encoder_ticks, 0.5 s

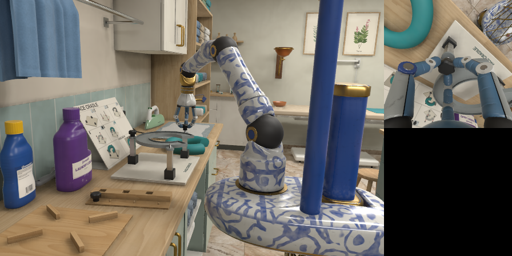R joints 49 36 -7 74 5 67 -154, 391 -451 174, 3 -5 -100, -12 99 -5, 28, tips 0 -23 147, 17 9 146, -20 11 146. Torso joints 591. Base. Camera 121 964 452, 16 -97 -20, -98 -17 2
2608,2461,1967,2888,2100,2808,299,28,0,-23,147,17,9,146,-20,11,146,591,0,0,2048

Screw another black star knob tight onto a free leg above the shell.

2582,2500,1919,2842,2132,2855,413,12,0,-7,140,8,1,141,-8,-2,139,591,0,0,2048
